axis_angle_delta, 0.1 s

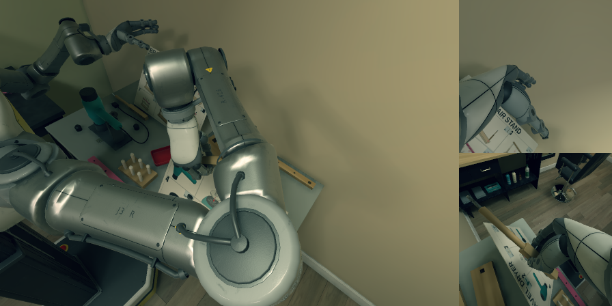R 378 -357 387, 50 -4 -86, -74 -54 -41, 17, tips 16 34 134, 25 67 135, 7 66 135, -11 46 60. L 603 154 431, 61 -79 3, -78 -61 -13, 104, tips 9 10 133, 25 -112 135, 7 -113 135, -11 -113 131. Base. Camera 121 -585 861, 52 34 -78, 66 -75 11

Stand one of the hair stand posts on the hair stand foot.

right position: 3.6 2.8 3.4; rotation: -0.60 -0.58 0.55 8.4; gripper: 0.2; thumb: 0.1 2.1 -0.7; index: -0.1 -0.9 -0.3; middle: -0.1 -1.2 -0.6; ring: 0.0 0.0 0.0
left position: 0.0 0.0 0.0; rotation: -0.15 -0.51 -0.84 0.1
